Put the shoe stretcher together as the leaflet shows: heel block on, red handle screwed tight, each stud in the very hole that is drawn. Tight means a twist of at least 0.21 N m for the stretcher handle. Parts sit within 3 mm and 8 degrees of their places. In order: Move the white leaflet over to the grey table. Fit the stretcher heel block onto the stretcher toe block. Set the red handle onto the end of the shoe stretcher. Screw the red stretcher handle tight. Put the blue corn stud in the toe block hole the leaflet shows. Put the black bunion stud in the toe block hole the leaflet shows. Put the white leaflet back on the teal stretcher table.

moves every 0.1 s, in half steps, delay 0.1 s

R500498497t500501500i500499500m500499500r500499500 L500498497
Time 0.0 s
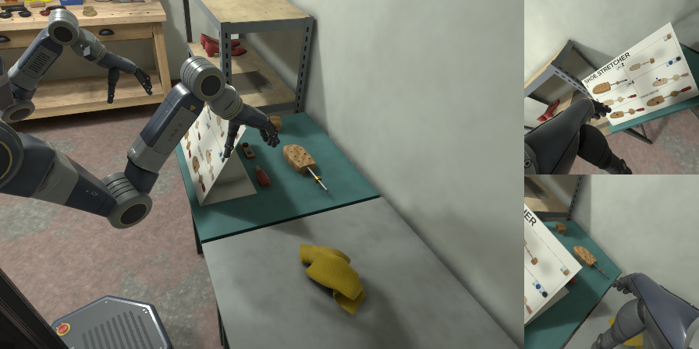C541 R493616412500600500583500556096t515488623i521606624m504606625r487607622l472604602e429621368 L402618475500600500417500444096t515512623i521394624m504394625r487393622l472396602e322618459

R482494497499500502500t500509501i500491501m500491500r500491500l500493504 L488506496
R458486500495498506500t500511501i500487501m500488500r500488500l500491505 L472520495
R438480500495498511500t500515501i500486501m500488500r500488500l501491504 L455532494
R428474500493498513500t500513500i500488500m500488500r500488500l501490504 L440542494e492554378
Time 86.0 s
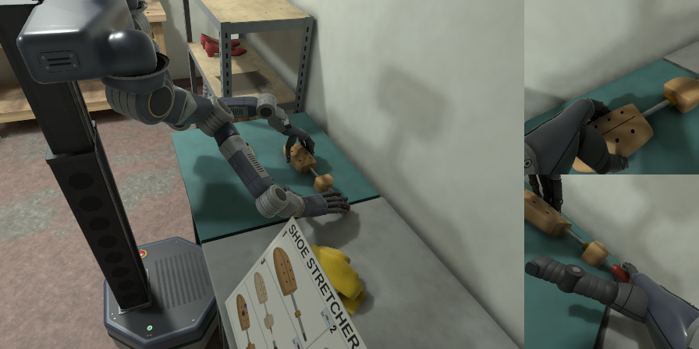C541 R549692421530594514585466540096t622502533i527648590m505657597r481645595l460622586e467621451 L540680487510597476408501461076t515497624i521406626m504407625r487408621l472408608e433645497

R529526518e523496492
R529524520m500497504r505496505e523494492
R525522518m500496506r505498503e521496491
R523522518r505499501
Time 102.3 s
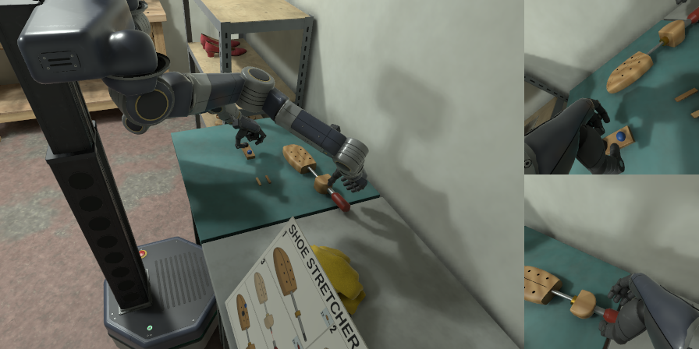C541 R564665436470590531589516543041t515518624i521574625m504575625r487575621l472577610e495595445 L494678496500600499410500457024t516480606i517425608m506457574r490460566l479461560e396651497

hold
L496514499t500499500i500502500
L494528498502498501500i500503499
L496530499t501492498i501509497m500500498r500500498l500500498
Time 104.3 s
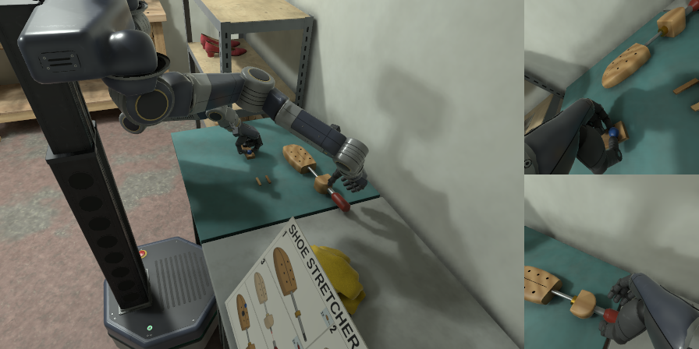C541 R564666436470590531589516543041t515518624i521574625m504575625r487575621l472577610e495595445 L493684495500600500410500456006t517469607i518441609m506457574r490460566l479461560e394651497

Lt501496497i501505496m500500497r500500497l500500497
Lt501494497i501506496
Lm500500497r500500497
Lt500495498i501507497m500500497r500500497l501500498
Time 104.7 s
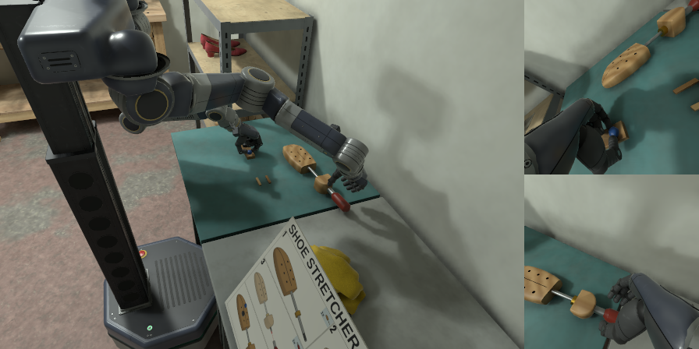C541 R564665436470590531589516543041t515518624i521574625m504575625r487575621l472577610e495595445 L493684495500600500410500457004t518468606i518440608m506457571r490460563l479461557e394651497

Lm500500497l501499498
Lm500500497r500500497l501499498
Lm500500497r500500497l500500498
hold
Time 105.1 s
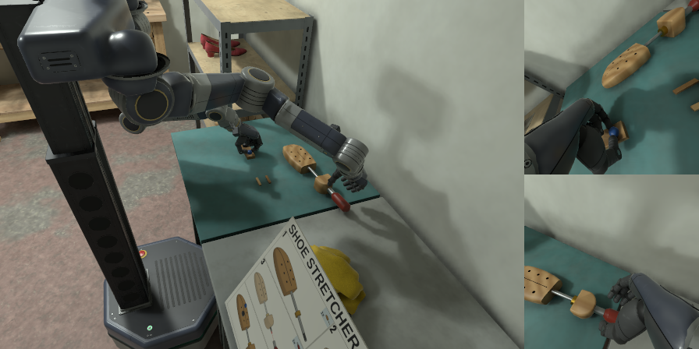C541 R564665436470590531589516543041t515518624i521574625m504575625r487575621l472577610e495595445 L493684495500600500410500457004t518468606i518440608m506457567r490460559l479460554e394651497

Lm500500497r500499497l500500498
hold
hold
L498492499m500499498r499499499l500499499
L498486499
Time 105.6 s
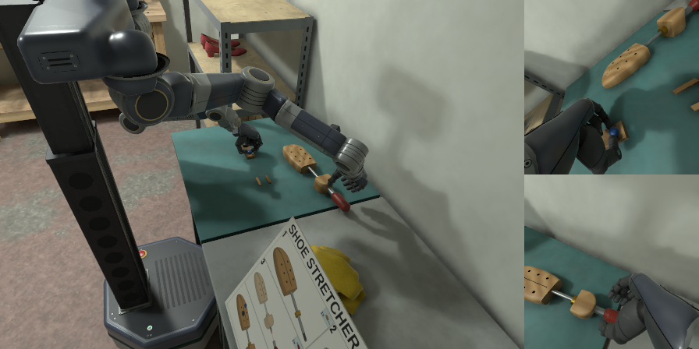C541 R564666436470590531589516543041t515518624i521574625m504575625r487575621l472577610e495595445 L493683495500600500410500456005t518468606i518440608m506456564r490459557l479459552e394651497

L500482500
L498478499m500499499r500499499l500499499
L498472499
L503468499
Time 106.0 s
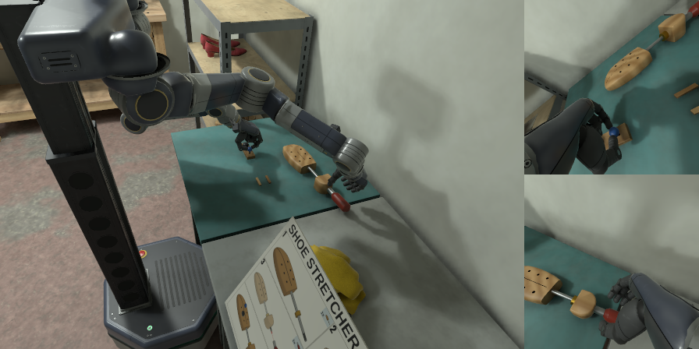C541 R564666436470590531589516543041t515518624i521574625m504575625r487575621l472577610e495595445 L493679495500600500410500456005t518468607i518440608m506455562r490458556l478458551e395651497

L520454499
L541446499
L566458501
L585478502
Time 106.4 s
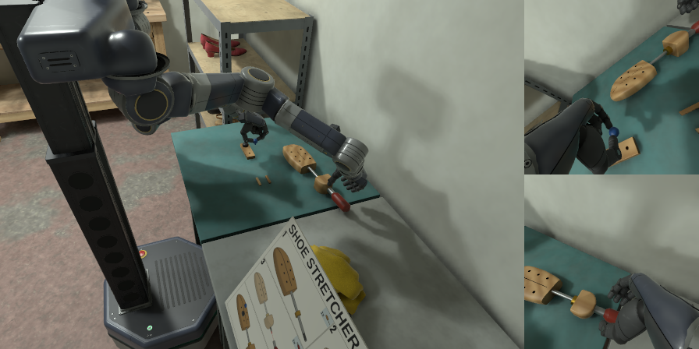C541 R564665436470590531589515543041t515518624i521574625m504575625r487575621l472577610e495595445 L503670495500600500410500457005t518468607i518440608m506455562r490458556l478458551e409651497

L594490503
L594496503501498498500
L592498500
L591500499
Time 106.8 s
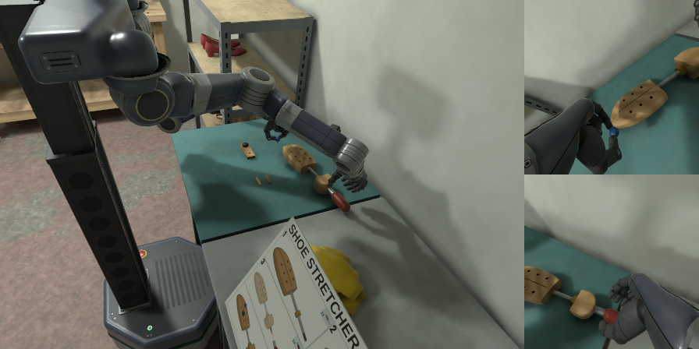C541 R564666436470590531589516543041t515518624i521574625m504575625r487575621l472577610e495595445 L524668496499600501410500456005t518468607i518440608m506455562r490458556l478458551e429647497

L582508500
L568518501
L549524500
L532524500
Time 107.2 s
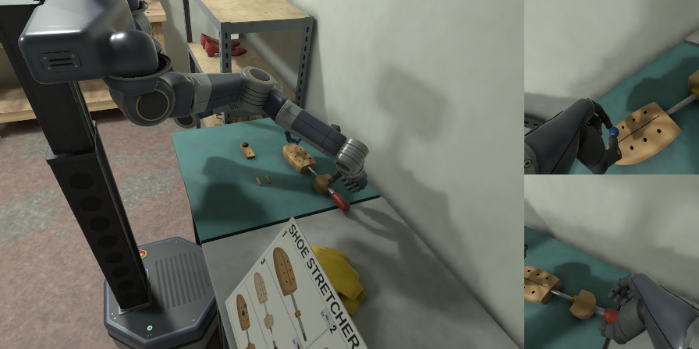C541 R564666436470590531589516543041t515518624i521574625m504575625r487575621l472577610e495595445 L541673496499600500410500456005t518468607i518440608m506455562r490458556l478458551e441642497

L515516500
hold
hold
hold
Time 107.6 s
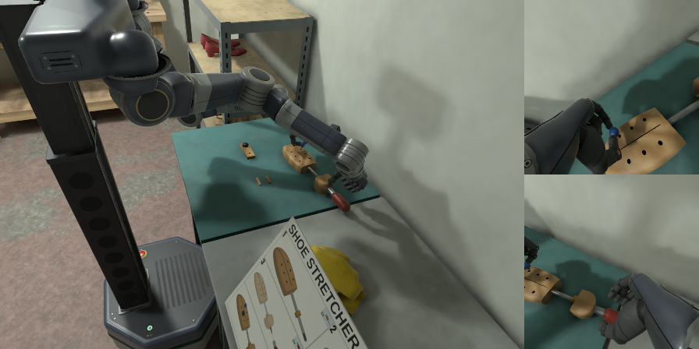C541 R564665436470590531589516543041t515518624i521574625m504575625r487575621l472577610e495595445 L542674496500600501410500456005t518468607i518440608m506455562r490458556l478458551e442641496

L496502499498500499500
L494504498
L494502500
L496502500
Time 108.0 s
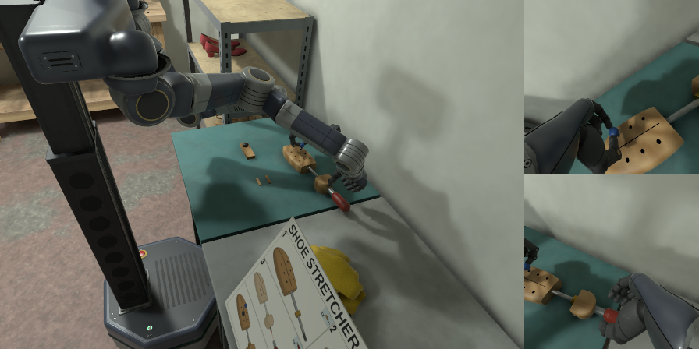C541 R564666436470590531589516543041t515518624i521574625m504575625r487575621l472577610e495595445 L542675496500600500410500456005t518468607i518440608m506455562r490458556l478458551e441641496

L498502499
L498504499
L498504499
hold
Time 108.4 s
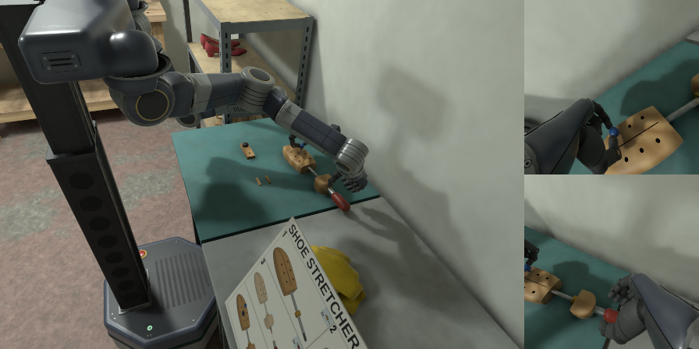C541 R564666436470590531589516543041t515518624i521574625m504575625r487575621l472577610e495595445 L542676495500600500410500456005t518468606i518440608m506455562r490458556l478458551e441641496

L497502501
hold
hold
hold
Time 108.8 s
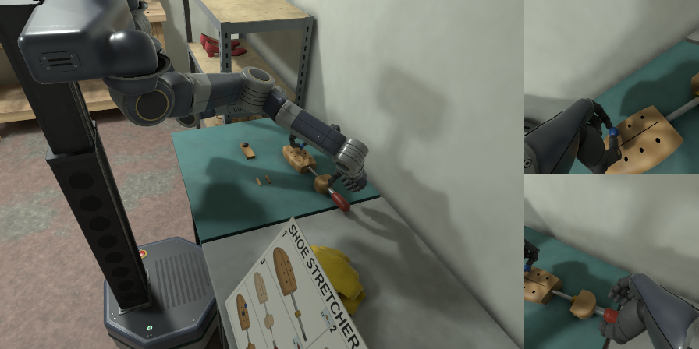C541 R564665436470590531589516543041t515518624i521574625m504575625r487575621l472577610e495595445 L542676496501600500410500456005t518468606i518440608m506455562r490458556l478458551e441641496

L497498501
L497496501
hold
L497498501500502500500
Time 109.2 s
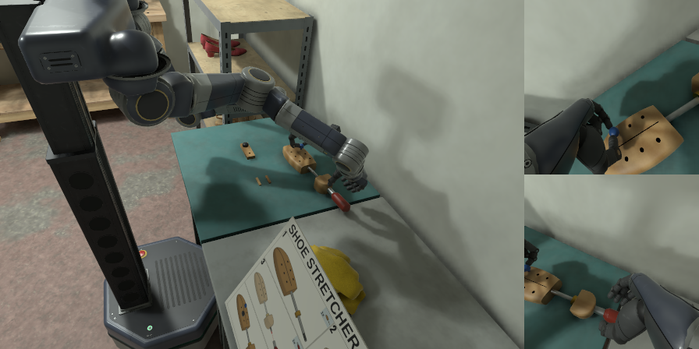C541 R564666436469590531589516543041t515518624i521574625m504575625r487575621l472577610e495595445 L542675496500600500410500456005t518468606i518440608m506455562r490458556l478458551e441642497

L498500499
L498502499
L498502499
L497504501
